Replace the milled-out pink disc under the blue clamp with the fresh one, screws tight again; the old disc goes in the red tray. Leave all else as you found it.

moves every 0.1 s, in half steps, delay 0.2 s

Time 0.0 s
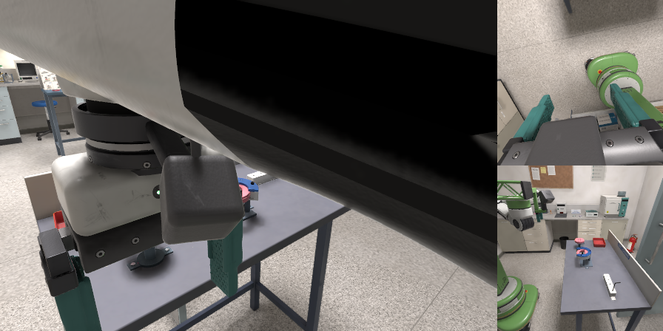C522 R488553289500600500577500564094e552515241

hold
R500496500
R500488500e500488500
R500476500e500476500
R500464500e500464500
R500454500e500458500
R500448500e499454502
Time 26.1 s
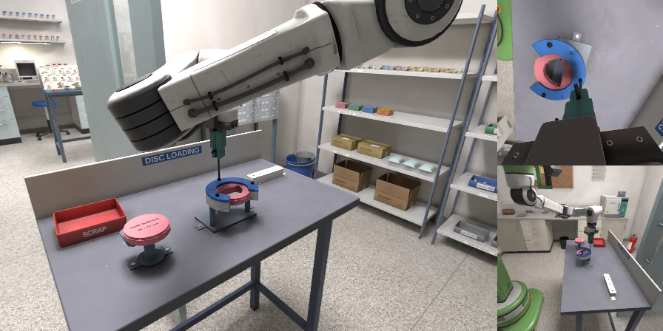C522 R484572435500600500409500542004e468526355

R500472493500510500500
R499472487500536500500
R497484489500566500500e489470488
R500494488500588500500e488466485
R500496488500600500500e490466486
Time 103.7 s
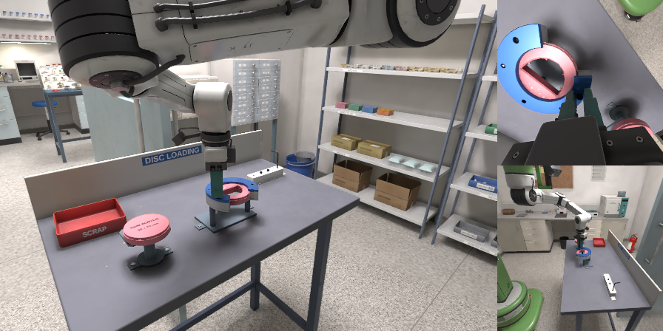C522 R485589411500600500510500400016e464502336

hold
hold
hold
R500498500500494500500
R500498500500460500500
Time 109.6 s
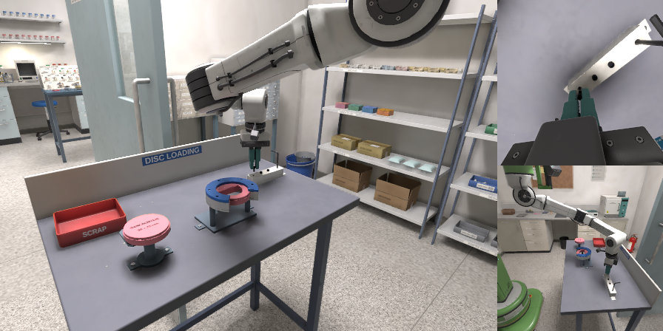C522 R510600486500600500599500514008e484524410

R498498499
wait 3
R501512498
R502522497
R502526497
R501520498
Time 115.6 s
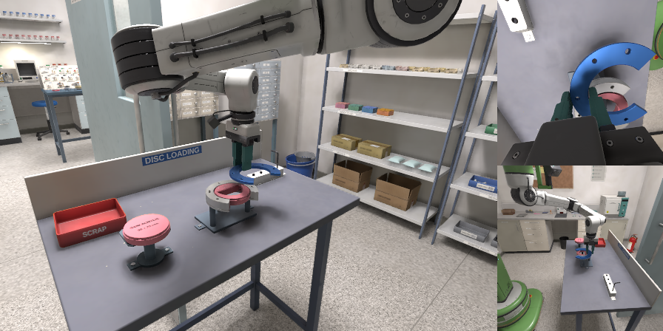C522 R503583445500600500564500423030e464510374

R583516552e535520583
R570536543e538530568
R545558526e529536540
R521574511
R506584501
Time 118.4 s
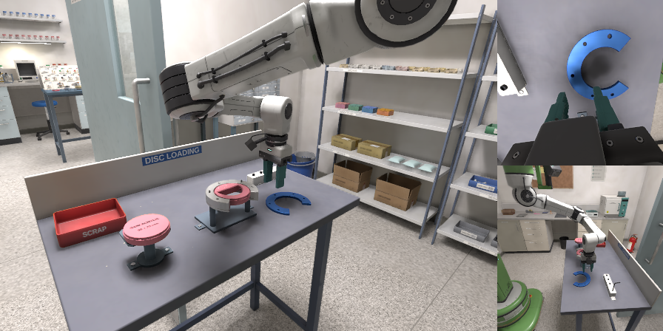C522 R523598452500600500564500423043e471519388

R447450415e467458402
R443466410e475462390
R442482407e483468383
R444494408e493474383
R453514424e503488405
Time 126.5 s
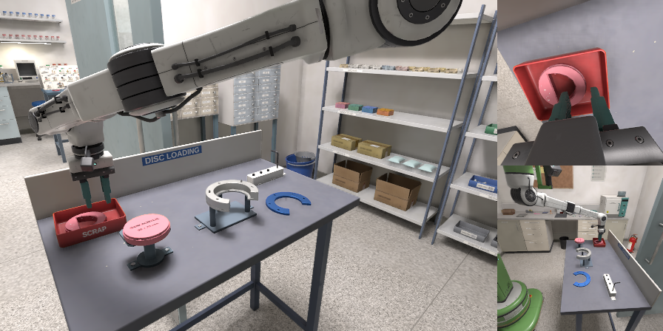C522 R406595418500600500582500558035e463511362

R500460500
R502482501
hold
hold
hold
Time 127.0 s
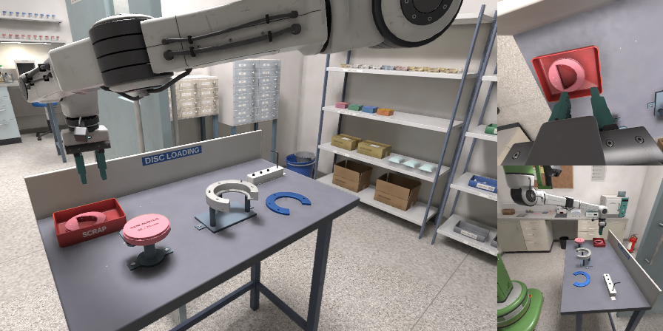C522 R406583418500600500582500558035e462507360

hold
B500499500
B498493500
B494483500
R503498499 B489472500
B485463500
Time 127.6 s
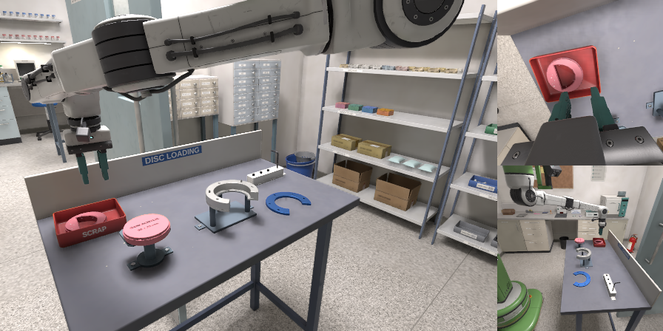C522 R409583419500600500582500558035e466507361

B484457501
B483454501
B483455500
B485460500
B488467500
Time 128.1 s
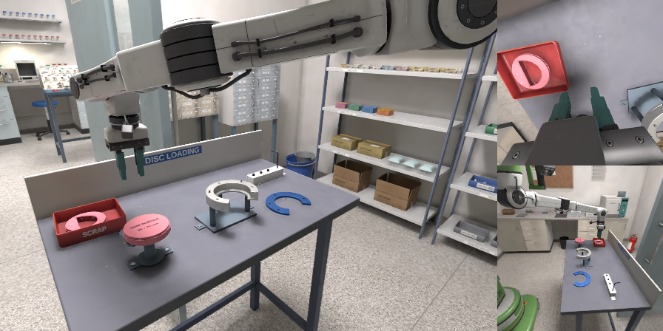C522 R433583427500600500582500558035e489507369

B491477500
B496489500
R498500499
hold
hold
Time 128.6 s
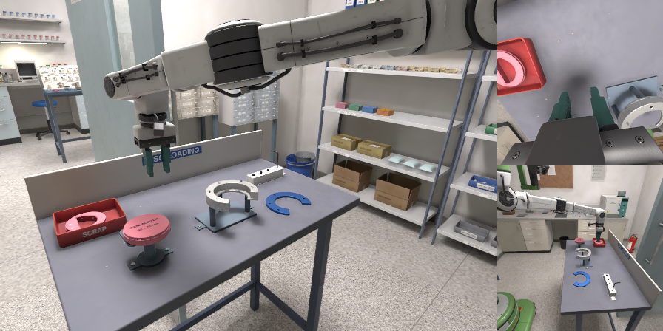C522 R443583430500600500582500558035e499507372

hold
hold
hold
R506498475507494500500
R512498451515488498500
R515496427528478496500
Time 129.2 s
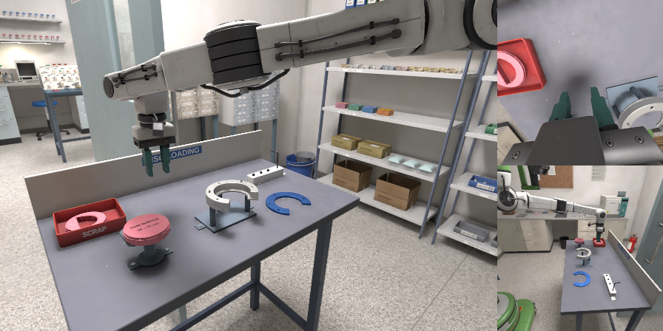C522 R443583430500600500581500558035e499507370

R518494422541472495500
R518492422548466495500e553548354
R516492432549464493500
R514492440549464493500
R512492444551464494500
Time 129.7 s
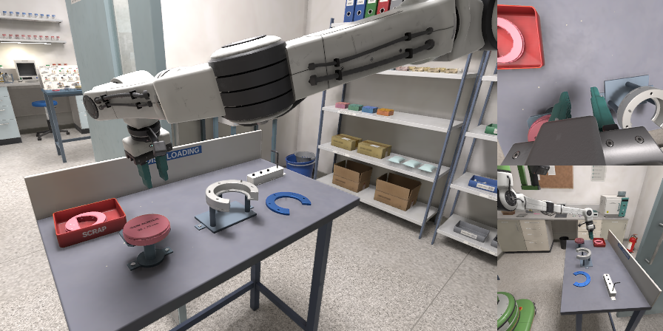C522 R447582412500595532565476572035e510518335

R509490444551464494500
R508490446549464493500
R508490446549464493500
R509490444551464494500e594578474
R511492445551462494500
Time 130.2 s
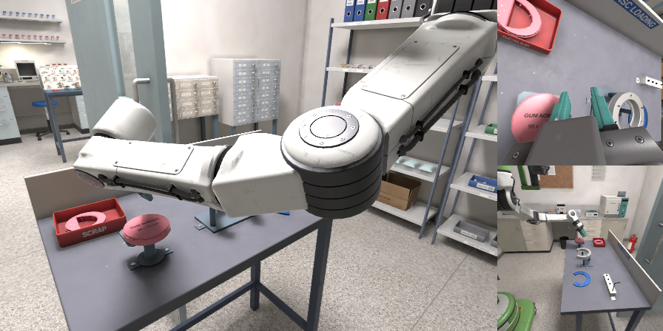C522 R450579397488572569538439570035e533538318

R512496446549462493500
R516504448549464493500
R520512449550464496506
R526522450550464496500
R530532452548464495500
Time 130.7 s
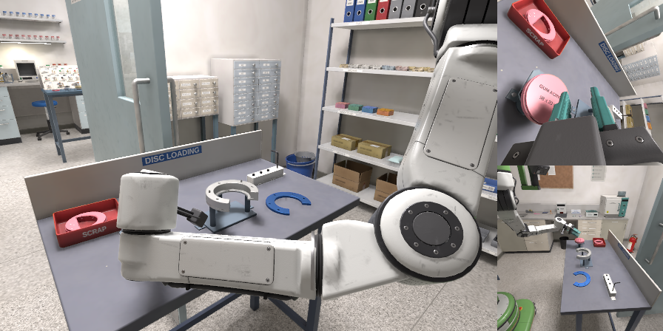C522 R453578383466540585515413547035e554555318

R528550456546466494500e575562580
R525562464544470494500e555548582
R516562475531478496500
R508550486518486497500
R504528493
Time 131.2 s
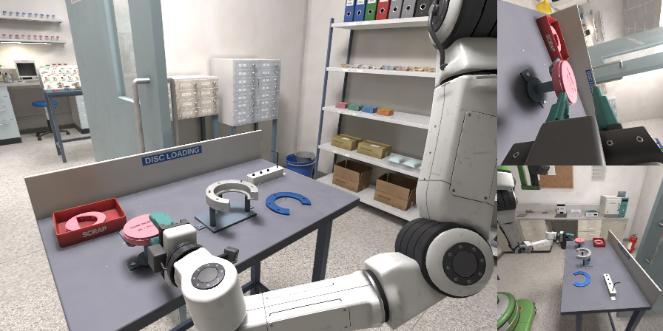C522 R460590370439503579501400505041e577575340

hold
hold
hold
R488498516
R476498530
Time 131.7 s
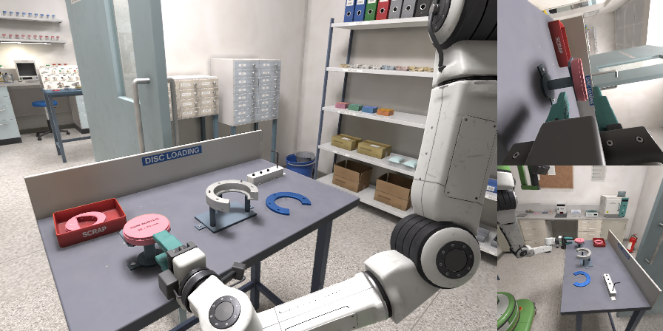C522 R461596369436500576500400500041e577576343

R472500537
R474500534
R477500526
R483500520
hold
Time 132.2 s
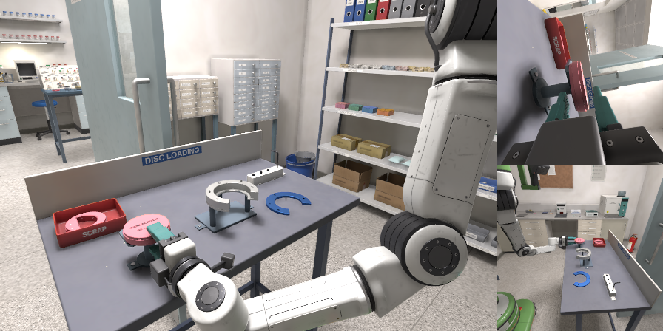C522 R454596377436500577500400500041e572575344

R498498503
hold
R500500500500500500460
R500500500
hold
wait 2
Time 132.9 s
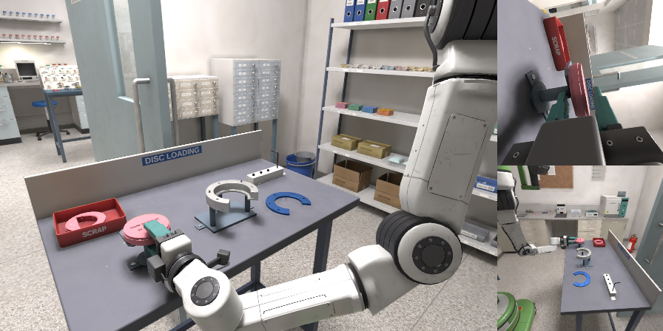C522 R453595379436500577500400500040e571575344

hold
hold
hold
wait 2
R503480502e508500491
R511460509
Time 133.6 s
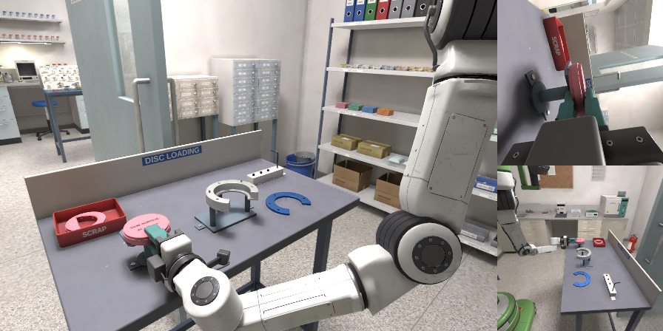C522 R453595379436500577500400500019e571575344

R530454524
R546458543
R539470539
R527482524
R520490517e513510543
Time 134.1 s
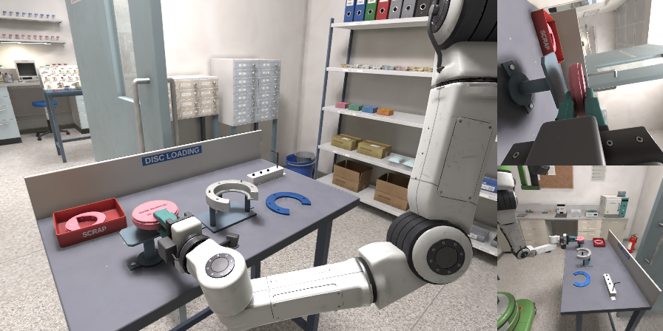C522 R460586385435500576500400500019e580579351

R520488517e508512566
R521488520501502503500e496510613
R517490518500502500500e477502639
R515490517
R522490521
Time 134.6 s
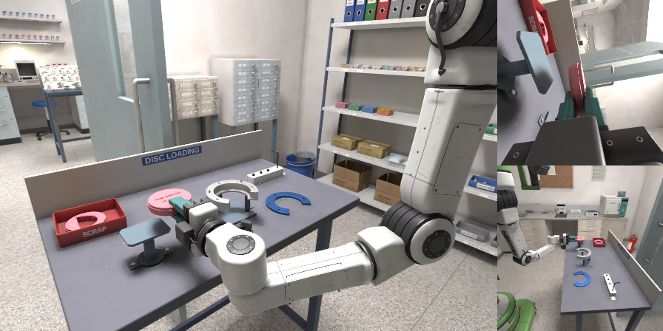C522 R465583390436499577501400500019e580581374

R541488537500500500500
R556488554
R567492563
R574496567e546468604
R577500569e552462598
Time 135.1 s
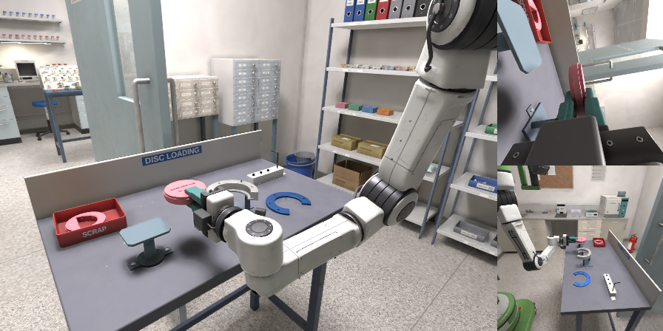C522 R475581399435500576500400500019e585577400

R576500571e556460587
R567504563e554464569
R555512551e546468550
R535524531e527482524
R517536515e510496506
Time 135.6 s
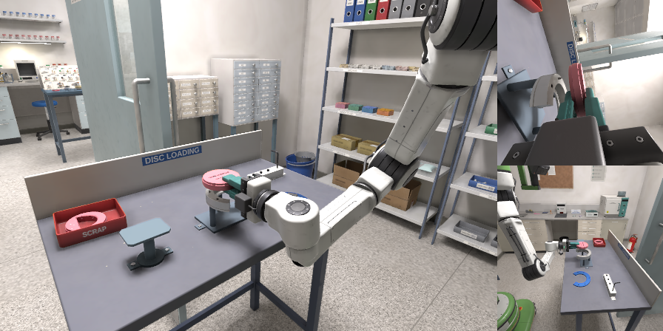C522 R494581416436500577500400500019e598568421

R504528505
hold
hold
hold
hold
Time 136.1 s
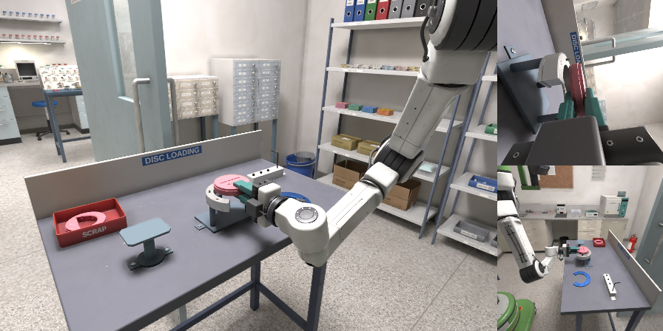C522 R497587419436500577500400500019e600567421

R500512500
R500524500
R500526500
R499520497
R501518498
R500518500
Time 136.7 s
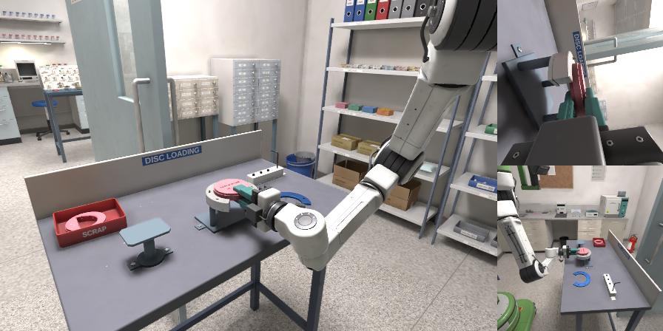C522 R497592419436500577500400500019e599568420

hold
R500504500
hold
hold
R500504500498500499515
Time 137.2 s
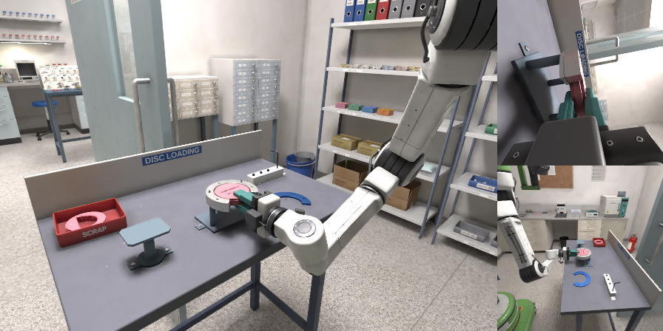C522 R497594419436499577501400500019e599569419

hold
hold
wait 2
R500498500
hold
hold
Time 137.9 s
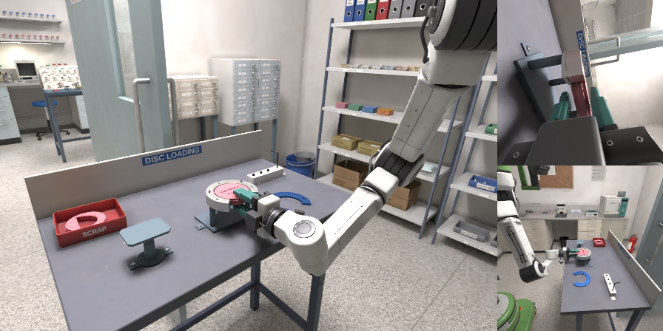C522 R497595419436500577500400500034e599569419

R509500489
R526500469e504500498
R538494458
R540484462499500497500
R535464482491500492506
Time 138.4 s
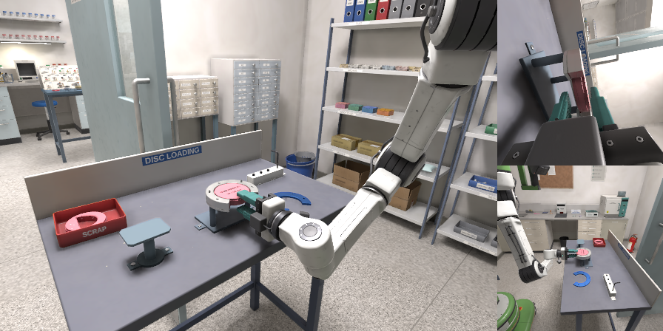C522 R502594413436500577500400501034e600569418

R529440506480500483500e534474533
R529436532471500475500e542462545
R535454550464500471500e551454546
R537474558462502467500e556452542
R537490561460500466500e555450537
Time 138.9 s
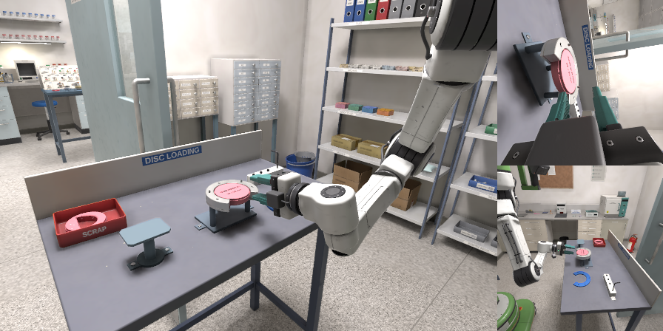C522 R511582417438527574483404521040e611561427

R535500562459500467500e553450533
R532508562460500466500e550468510
R526512561458500465500e540494485
R522518559458500465500e522508480
R520522559458500465500
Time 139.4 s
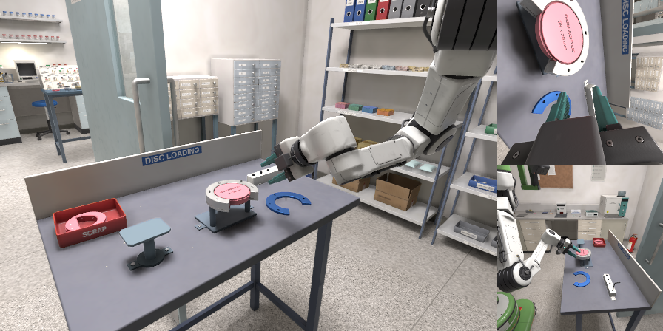C522 R519582434454569556456427553040e624552431

R517526560458500465500
R516528562460502466500
R517532563460502466500
R517542560459500467500
R518560554459500467500
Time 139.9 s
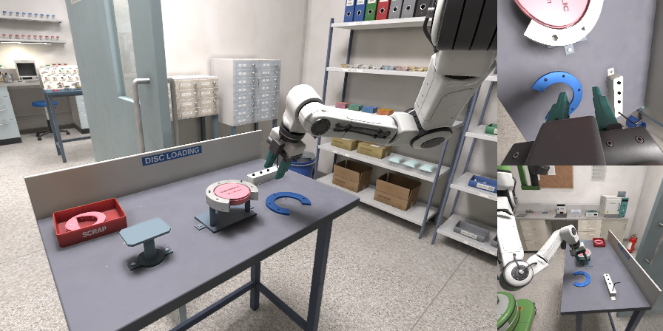C522 R524588448477593529440463571040e622549435

R515568540466500474500
R512560526480500483500
R508542514489500491500
R504520505
hold
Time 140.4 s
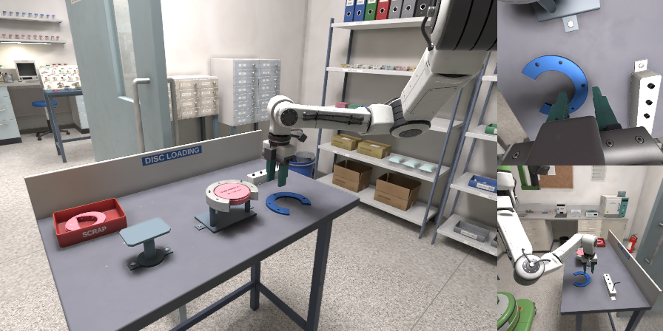C522 R527603460499600501436499577040e612544443

hold
hold
R499526502
R499550502500502500500
R500552500
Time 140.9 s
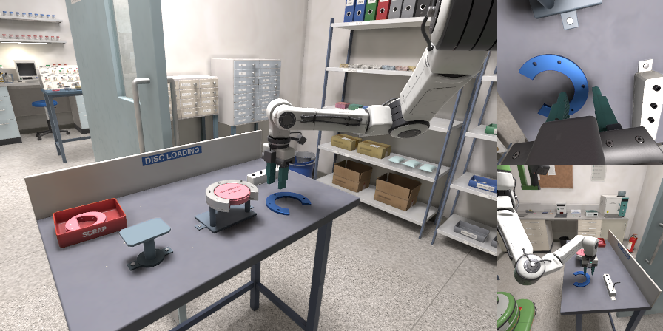C522 R528606460500600500436500577040e612545443

R500536500
R500520500
hold
hold
R500498500500500500460
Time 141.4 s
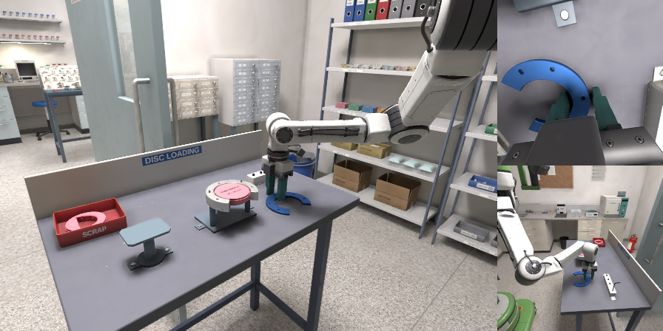C522 R527615460500600500437500577040e610548441

hold
hold
hold
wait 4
R500470500
R500438500
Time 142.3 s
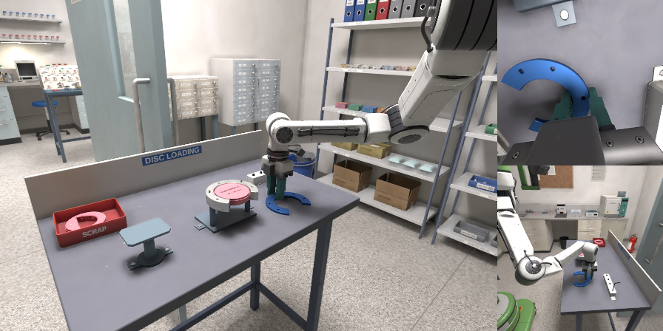C522 R527615460500600499437500577030e610548441

R502410501
R499396497
R493392493
R478402486
R451432469
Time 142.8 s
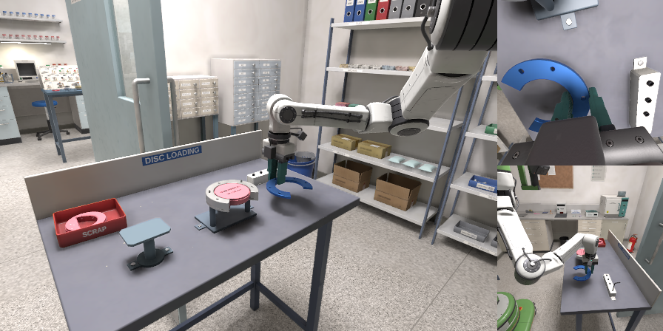C522 R527595460500600500437500577030e612540446

R427464454
R412486445
R407496442
R405500441
R405500441500498500500
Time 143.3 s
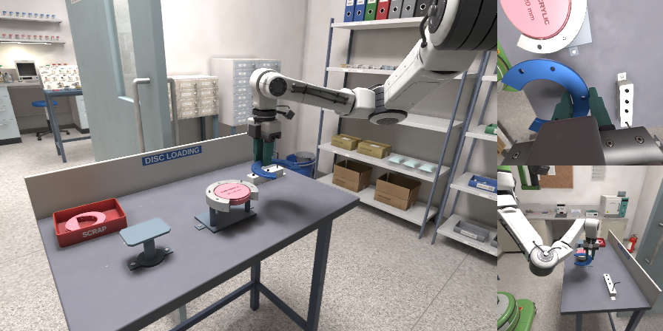C522 R511583450500600500437500577030e593538451

R410500444
R419502449
R442512464499500502500
R468518480
R488514493
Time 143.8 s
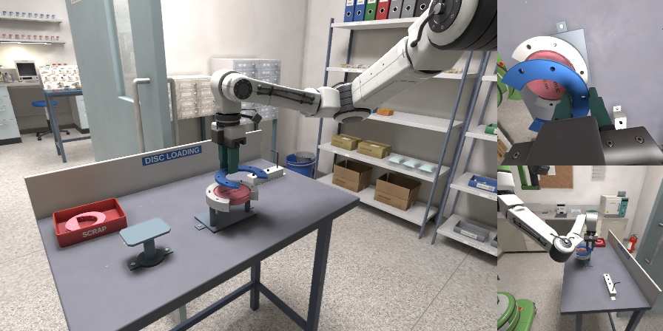C522 R487584436501600500436501577030e570537449

hold
hold
hold
R503508499
R503518499
R501518498
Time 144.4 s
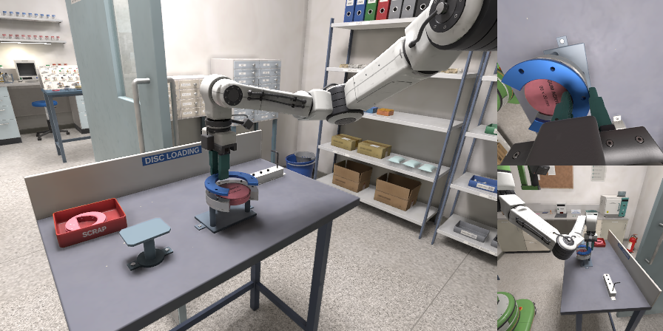C522 R485586434500600499436500577030e569538448

R501512498
R500510500
R500510500
R501506498500500500500
hold
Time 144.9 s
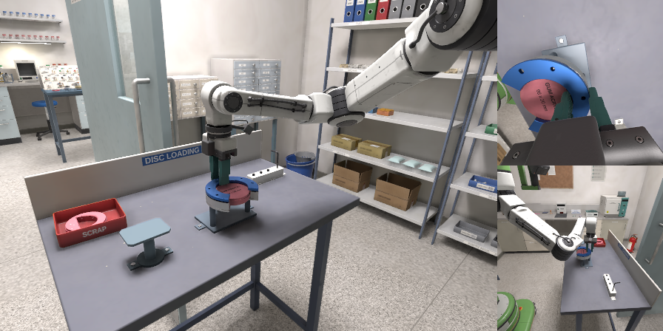C522 R485591434500600499436500577030e570539447

hold
R501502498500500500511
hold
hold
hold
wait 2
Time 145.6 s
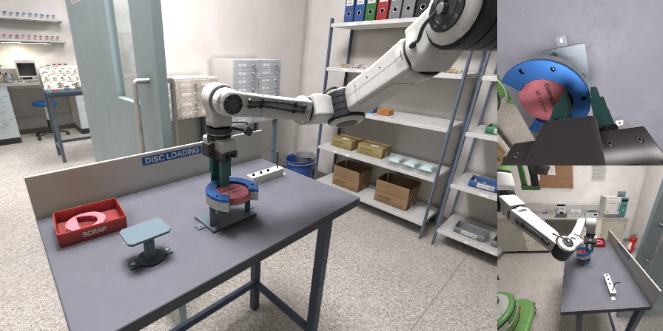C522 R485591434500600499436500576041e570539447

R501484503500500500482
R503460507
R512450522500496500500
R528462546500488500500e529482518
R544482570500478500500
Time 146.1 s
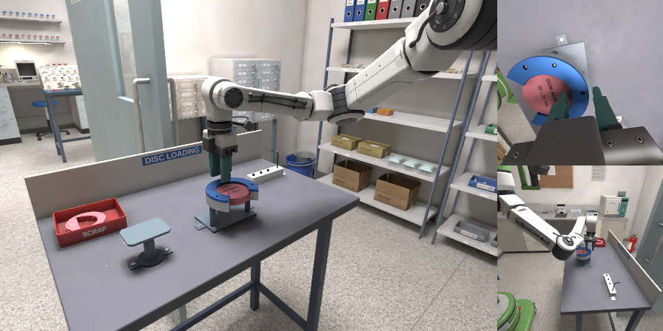C522 R486585436500600500435500576036e570536449

R553496585500466500500e558496513
R558506593500456500500e560504507
R557510594500450500500e556508502
R558508595500446500500e550502503
R557508594503444499500e545502500
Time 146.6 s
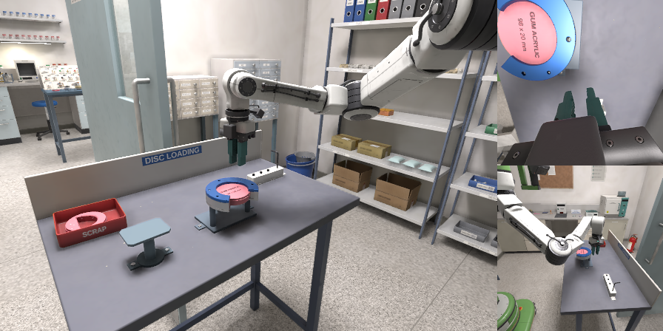C522 R499584458500600499414500551023e585535452

R557508594502444501500e539500501
R557508594500446500500e533500500
R558508595500450500500e528498501
R558510593502456501500e522500499
R551522581502468501500e512508496
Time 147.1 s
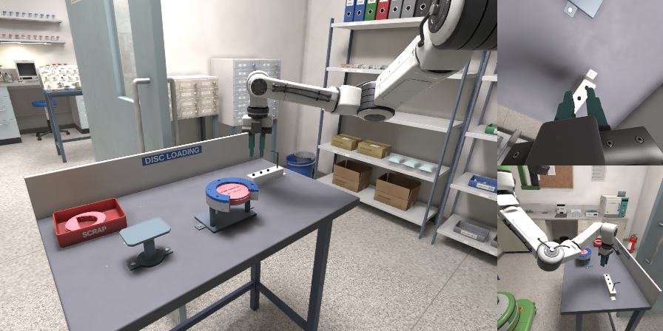C522 R515586483500600499400500505023e595535452

R537542561501480498500e503512492
R523560535501490498500
R509570515
R502568504
R498556499
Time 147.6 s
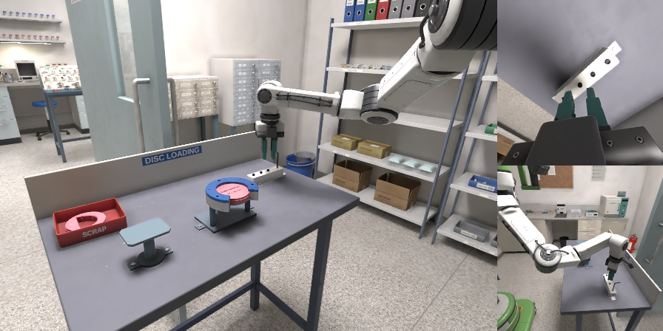C522 R524598497500600499401500488023e595538450

R498536499502500501478
R500516500
hold
hold
hold
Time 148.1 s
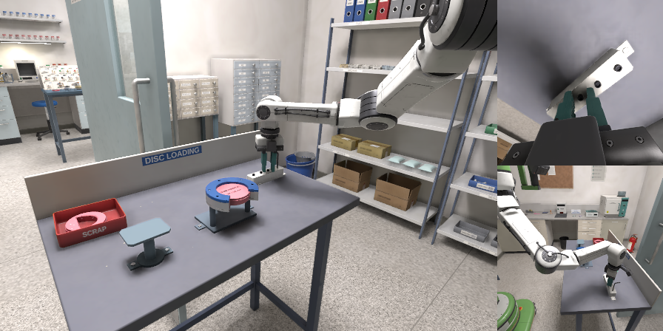C522 R524607497500600500401500488019e594541449

hold
hold
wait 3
R500474500
R500446500
R501430498e509480513
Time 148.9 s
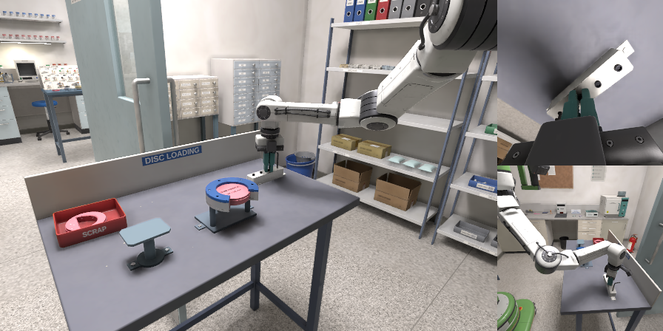C522 R524605497500600500401500488008e595540449

R499428494e507482511
R496428483498498499500e508482510
R493432470498492499500
R487448442500474500500
R481464417500452500500
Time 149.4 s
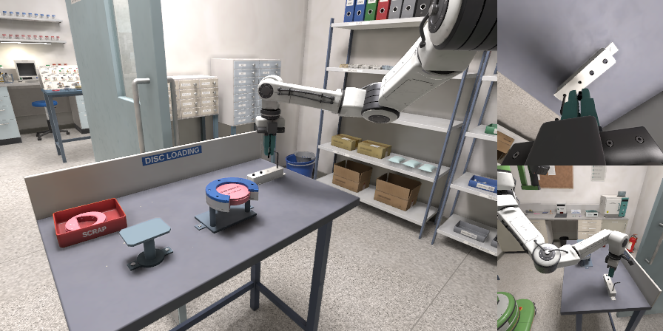C522 R523587494500600500401500485008e597535452

R477476401498432499500
R477484396498418499500e506498501
R476486395498408499500e501496503
R475486393498402499500
R474486394500402500500
